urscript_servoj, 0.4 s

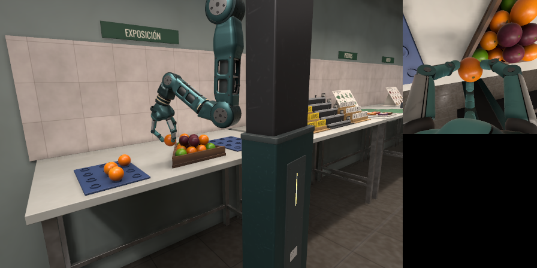R joints -16 -5 131 9 -95 145, 363 60 130, 4 -24 -97, -65 -75 16, 46, tips 0 -30 152, 27 16 152, -28 16 152. Torso joints 798. Base. Camera -437 603 323, 72 -66 -19, -68 -73 -4
servoj([-0.2713, -0.0872, 2.2897, 0.1657, -1.6602, 2.5336])
rq_move(176)
set_thumb([0.000, -0.030, 0.152])
set_index([0.027, 0.016, 0.152])
set_middle([-0.028, 0.016, 0.152])
set_torso([0.798])
set_base([0.000, 0.000, 0.0000])

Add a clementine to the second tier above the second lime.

servoj([-0.0181, -0.1476, 2.2607, 0.2506, -1.6098, 2.3115])
rq_move(201)
set_thumb([0.000, -0.024, 0.149])
set_index([0.019, 0.009, 0.148])
set_middle([-0.019, 0.009, 0.148])
set_base([0.000, 0.000, 0.0001])
